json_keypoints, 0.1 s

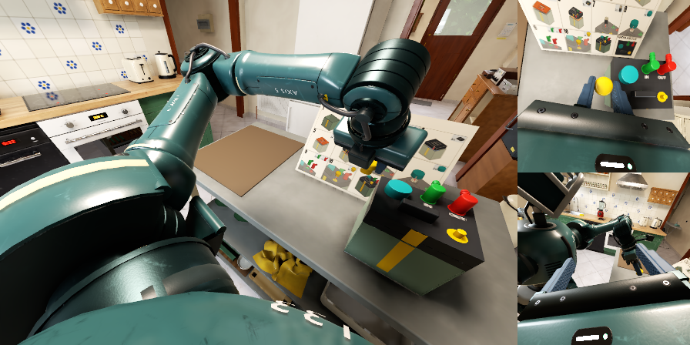R 332 -126 423, -36 93 -7, 86 36 36, 110. L 446 124 249, 62 0 -78, -1 -100 0, 30. Base. Head 48 39. Camera 87 64 455, 52 58 -63, 74 -67 0
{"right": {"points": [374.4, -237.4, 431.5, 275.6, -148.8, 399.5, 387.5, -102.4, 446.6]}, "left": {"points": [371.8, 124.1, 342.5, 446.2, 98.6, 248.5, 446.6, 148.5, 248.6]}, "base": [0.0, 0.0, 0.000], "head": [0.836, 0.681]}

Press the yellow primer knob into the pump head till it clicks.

{"right": {"points": [374.5, -237.5, 431.5, 275.7, -148.9, 399.5, 387.6, -102.5, 446.7]}, "left": {"points": [374.2, 72.5, 354.8, 448.9, 61.3, 261.0, 449.1, 81.7, 261.0]}, "base": [0.0, 0.1, 0.000]}
